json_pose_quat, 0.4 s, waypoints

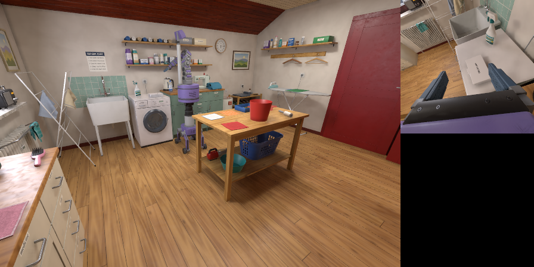R 461 241 473, 0 80 -60, 99 -7 -9, 94. Base. Camera -2539 1002 553, 84 -40 -38, -43 -90 -1
{"arm": {"position": [0.461, 0.241, 0.473], "rotation": [0.334, -0.666, -0.596, -0.300], "gripper": 0.094}, "base": [0.000, 0.000, 0.000]}

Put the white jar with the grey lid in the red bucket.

{"arm": {"position": [0.547, 0.129, 0.422], "rotation": [0.257, -0.776, -0.471, -0.332]}}
